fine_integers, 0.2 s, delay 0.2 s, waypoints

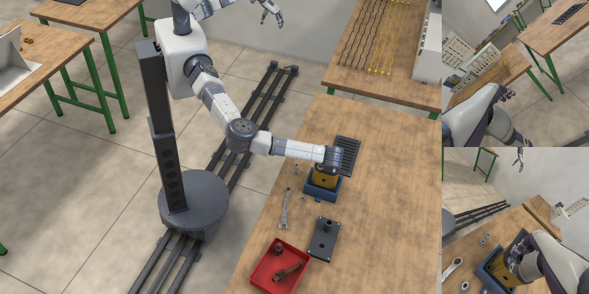R 433 -599 179, 3 7 -100, 50 86 8, 2, tips 14 35 124, 16 61 125, 7 44 64, -10 41 57, -22 41 52. L 646 424 217, 0 0 -100, -76 65 0, 96, tips 15 10 123, 21 -103 125, 4 -104 126, -13 -104 122, -29 -103 103. Base. Camera -216 -1457 1372, 19 66 -73, 95 -30 -3
43297,-59899,17859,8065,30212,1206,210,1441,3547,12376,1552,6069,12500,681,4445,6397,-986,4106,5702,-2157,4066,5181,64571,42450,21699,-13079,28518,-19,9600,1488,983,12343,2076,-10332,12490,385,-10440,12574,-1258,-10371,12209,-2853,-10261,10330,0,0,0

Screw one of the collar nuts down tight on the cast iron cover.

43107,-59838,17859,18247,25032,976,0,1920,6557,10935,2140,3180,11064,678,4514,6328,-986,4206,5602,-2121,4072,5162,64551,42469,21702,-13122,28607,117,9600,1480,1079,12367,2160,-10348,12558,390,-10451,12560,-1252,-10381,12205,-2843,-10274,10330,10,0,2
